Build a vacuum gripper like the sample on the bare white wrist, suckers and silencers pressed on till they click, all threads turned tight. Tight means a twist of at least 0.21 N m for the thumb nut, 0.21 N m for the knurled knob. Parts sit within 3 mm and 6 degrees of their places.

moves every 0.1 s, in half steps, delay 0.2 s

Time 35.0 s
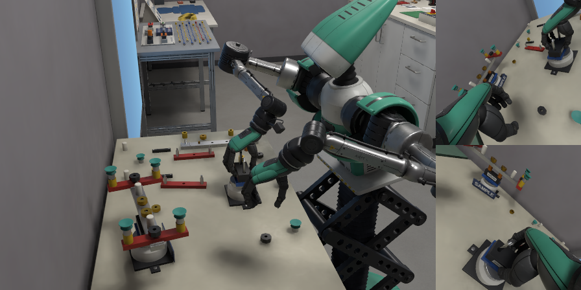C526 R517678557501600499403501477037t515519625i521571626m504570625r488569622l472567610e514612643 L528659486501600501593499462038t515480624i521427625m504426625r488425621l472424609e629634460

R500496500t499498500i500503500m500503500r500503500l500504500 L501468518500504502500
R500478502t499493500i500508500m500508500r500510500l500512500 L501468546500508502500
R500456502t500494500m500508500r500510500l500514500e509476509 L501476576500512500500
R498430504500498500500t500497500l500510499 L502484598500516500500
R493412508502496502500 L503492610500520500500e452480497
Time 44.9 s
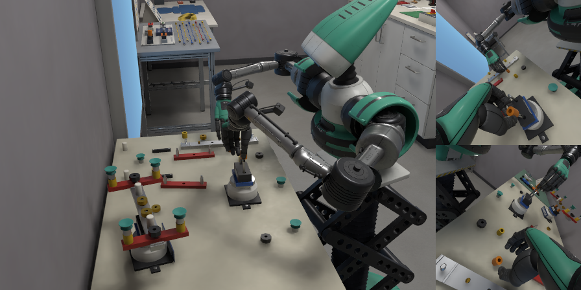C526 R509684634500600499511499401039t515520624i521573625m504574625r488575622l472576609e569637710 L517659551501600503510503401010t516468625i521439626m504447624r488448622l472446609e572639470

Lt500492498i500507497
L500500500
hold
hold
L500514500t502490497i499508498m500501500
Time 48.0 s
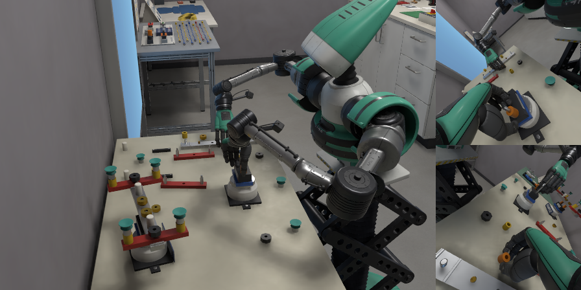C526 R509695634500600500511500401013t515529625i521560626m504554626r488553622l472554610e568637709 L517672551501600503510503401035t515478624i521428625m504429625r488429622l472426609e574644469

hold
Rm500499500
Rt502510498i499492498
R502496498t502512497i499491497m500499500 L500496500t500502500i500498500m500497500r500497500l501497500
R502480496t502513496i499490496m500498499 L500478500t500505500i500495500m500494500r500494500l501494500
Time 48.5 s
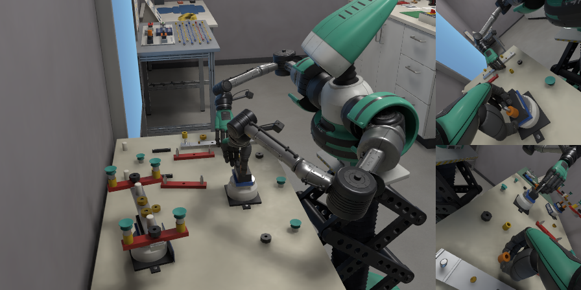C526 R509694634500600500511500401011t514531624i522560626m504554625r488551622l472553610e568637709 L517672551501600503510503401035t515478624i521428625m504429625r488428622l472426609e574644469

R501460490i499489496 L502458498e496478500
R500442468 L502438494500498500500e496468500
R502436442i499488496 L505428484500494500500
R503436420t503513496 L508440462500486500500
R506440406 L512466441500478500500
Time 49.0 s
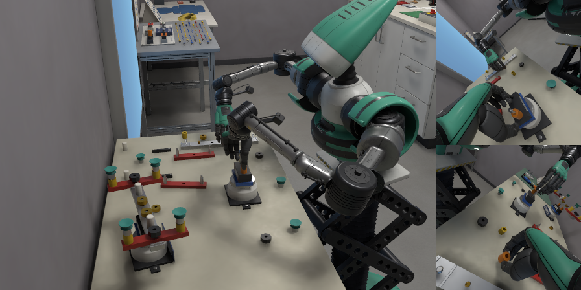C526 R509687631500600500511500401009t514533624i522560626m504554625r488551622l473553610e567637709 L517664551501600503510503401044t515483624i521424625m504423625r488423622l473421609e573640469

R504444400 L517496419498470500500
R505446400t503514495i499487495 L520518405498464500500
R504448400t504516495i499486495m500498499 L520534401498462500500
R507450400e419464453 L520542401498462498500
R506452400 L520548403498464498500
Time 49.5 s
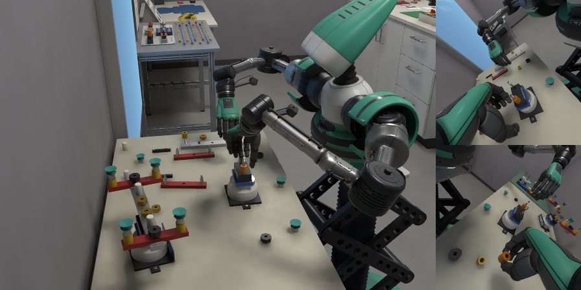C526 R512672608500600500511500401009t514533624i522560626m504553624r488551622l473553610e549632703 L521657534500600503531502405045t515483624i521423625m504423625r488423622l473421609e589638462

R504452400 L520552405498464500500
R505454398 L518556409498466500500
R504456400e437458422 L518560415498468500500
R504464408e451458429 L514566433498474498500
R503476422 L509566452498482500500
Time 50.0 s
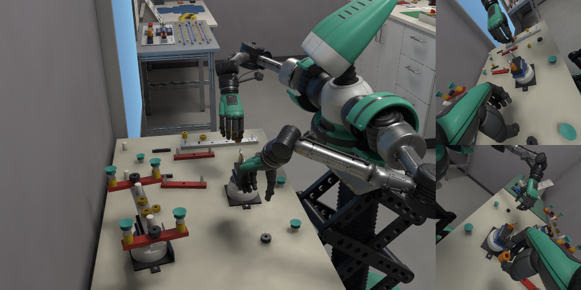C526 R514659582500600501511501401008t514533624i522560626m504552624r488551622l473553610e529622686 L527670509500600502561501421045t515483624i521423625m504423625r488423622l473421609e616636458

R503496448t505515495i498485494 L504556476
R502512472 L503540492500498500500
R501512490 L500520500
Rm500501500 L500506500
hold
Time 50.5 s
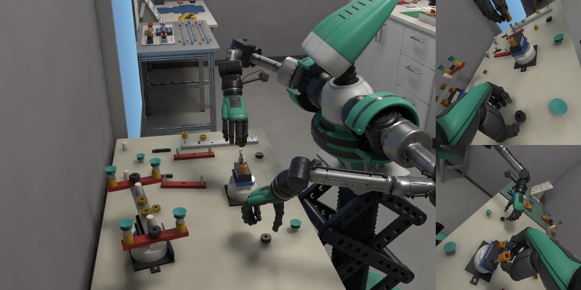C526 R516655564500600501511500401008t515533624i522560626m504552624r488551622l473553610e521616671 L530685499501600501571500430045t515483624i521423625m504423625r488423622l473421609e626634459

hold
Lt500501500i499498500m500501500
Lt500507501i498491501m501510495r500506498l500501500
Lt500517501i497482501m501525479r501522487l502516497
Lt500524499i495479499m502531460r502534468l505535482
Lt500522498i496481497m502519462r502528453l506538460
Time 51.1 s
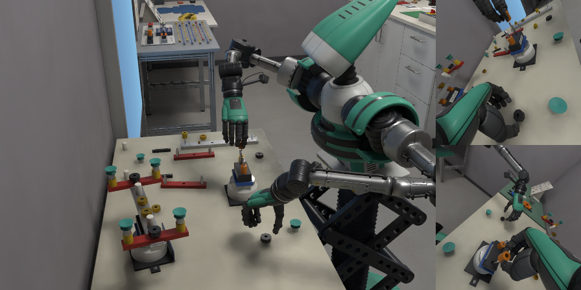C526 R516656564500600500511500401009t515533624i522560626m504553624r488551622l473553610e520616671 L530686498501600501571500430047t515485625i520420626m504426624r488424621l473421609e626634459

Lm501508475r502514463l504521455
Lm500501489r501503482l501504472
Lm500501494l500499489
Lm500500496r500500495
R498500502498500498500 Lt500492502i499511502l500500498
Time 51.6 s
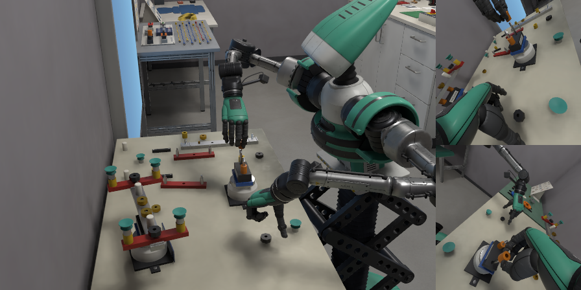C526 R516656564500600500511500401009t515533624i522560626m504553624r488551622l473553610e521616671 L530686498501600501571500430071t515512623i516395624m506456578r490460571l479461563e626634459

R496500504494500496500 Lt500486502i499517502
R494502504494500496500 Lt500484501i500516501
R496506502496500498500 Lt500489500i500511500
R500510500 Lt500491500i500510500
R502510500 Lt500489500i500504500
